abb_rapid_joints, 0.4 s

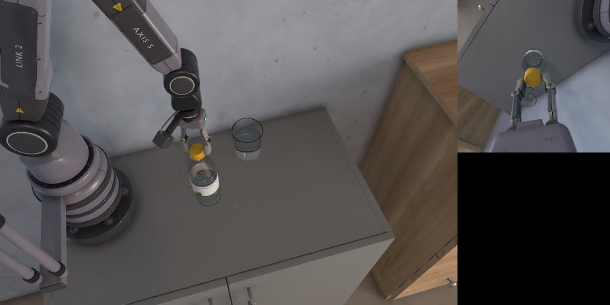R joints 9 19 139 -2 22 110, 276 -48 222, 0 -2 -100, -89 46 -1, 30. Camera 261 -516 853, 10 56 -82, 97 -25 -6
MoveAbsJ [9.1,19.1,138.9,-2.5,21.9,110.4], vmax, fine, tool0;
g_MoveTo 30.4;

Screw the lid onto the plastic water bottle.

MoveAbsJ [9.4,19.6,138.9,-1.7,21.9,111.1], vmax, fine, tool0;
g_MoveTo 0.0;
